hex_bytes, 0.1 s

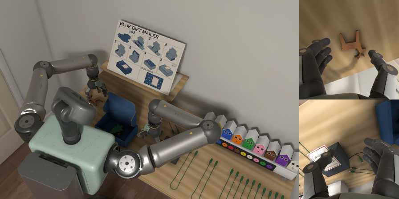R 50 1328 866, -7 100 4, -61 -7 79, 68, tips 0 -44 145, 23 42 146, 0 42 146, -23 42 147. L -303 1405 1262, 1 100 1, -92 1 -39, 89, tips 0 57 145, 23 -51 146, 0 -50 146, -23 -50 147. Base. Camera 2243, 2 75 66, 100 -3 0

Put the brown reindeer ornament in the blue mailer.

80080080080080080074880080080080080080080080080080080080080E7F785C7FE7FA6F253A8007DC7FB80080F80080080080080080E800800800800
